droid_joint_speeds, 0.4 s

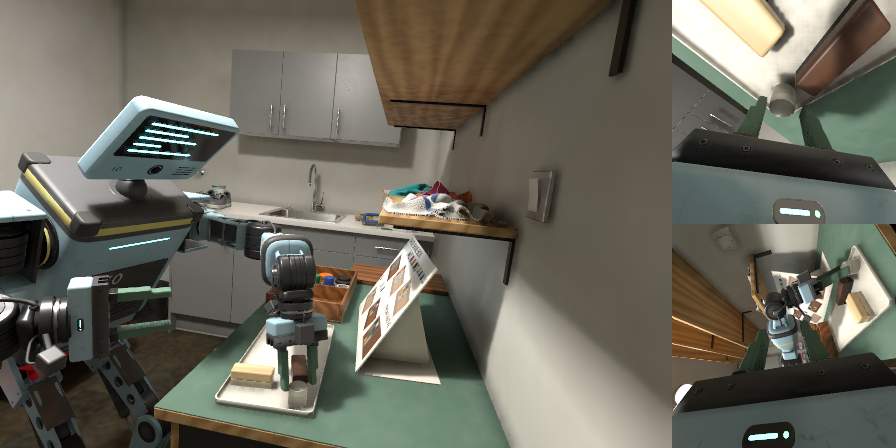R joints 107 85 -81 128 19 11 -25, 506 -230 1012, 60 80 1, 1 0 -100, 44. L joints 122 -5 -88 44 -95 77 -167, 671 -56 848, 20 -15 -97, 61 80 0, 47. Torso joints 314. Base. Camera 959 -644 1259, -37 92 -15, 92 39 9

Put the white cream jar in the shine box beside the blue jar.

[0.00, 0.00, 0.00, 0.00, 0.00, 0.00, 0.00, 0.60, -0.05, -0.06, -0.02, -0.11, -0.02, -0.05, -0.05, 0.58, 0.000, 0.000, 0.000, 0.000]
